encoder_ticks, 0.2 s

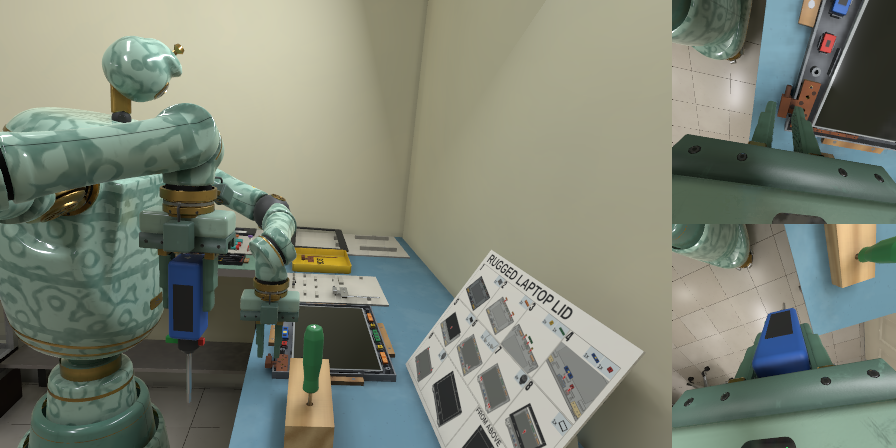R joints 135 81 -110 127 -120 124 -88, 363 -363 247, 0 0 -100, 100 1 0, 42. L joints 80 -5 -89 79 -145 109 146, 427 -98 39, 0 1 -100, 99 12 0, 21. Torso joints 286. Base. Camera 572 -924 488, -3 98 -21, 100 5 7
3589,2973,801,3494,688,3455,1050,42,2957,1989,1036,2947,400,3284,3714,21,286,0,0,2048

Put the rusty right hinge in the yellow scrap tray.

3591,2973,801,3494,688,3458,1050,32,2939,1988,1030,2935,392,3266,3717,21,286,0,0,2048
